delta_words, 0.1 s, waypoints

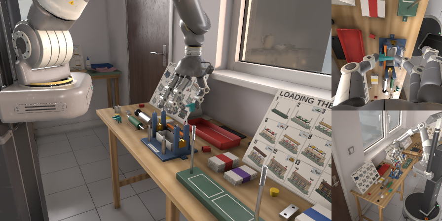R 92 256 841, -2 100 -1, -87 -3 -50, 38, tips 0 -32 176, 30 100 174, 0 29 178, -30 106 171. Base. Camera 463, 0 32 95, 100 -2 0

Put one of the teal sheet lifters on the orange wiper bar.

R left 25 down 21 away 61 cw 1 close 14t500504499i500500500m500494498r500500500 B500500501
